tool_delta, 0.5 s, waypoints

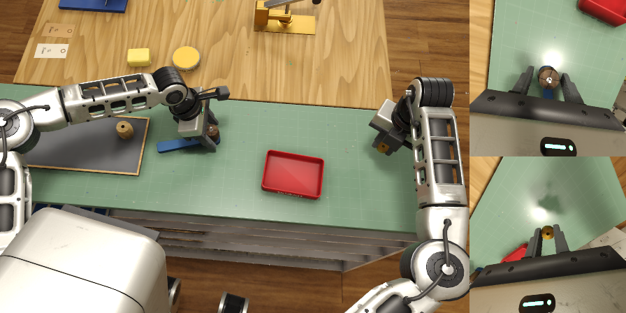R 336 747 346, 0 100 0, 81 0 -58, 23. L -56 806 407, 35 94 -2, -7 0 -100, 54. Base. Camera 843, 0 92 39, 100 0 0

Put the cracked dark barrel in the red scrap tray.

R500500500500500500477 L500500501500500500446
